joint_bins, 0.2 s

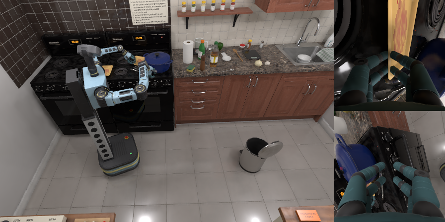R joints 90 15 -80 90 -109 67 32, 542 102 1051, 43 44 -79, -55 -56 -61, 16, tips 18 -16 131, 19 16 131, -19 16 131, -19 -16 131. L joints 87 100 -93 87 -65 54 -42, 463 565 957, 57 -20 -80, 75 -27 60, 0, tips 19 7 130, 19 -7 129, -19 -7 129, -19 7 130. Torso joints 678. Base. Camera 173 -1376 2035, 23 68 -70, 93 -36 -4

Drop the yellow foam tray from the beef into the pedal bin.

126 115 124 115 129 122 121 36 128 128 128 128 128 128 128 128 128 128 128 128 137 149 128 137 137 135 115 1 128 128 128 128 127 129 128 127 129 128 128 128 128 128 128 128
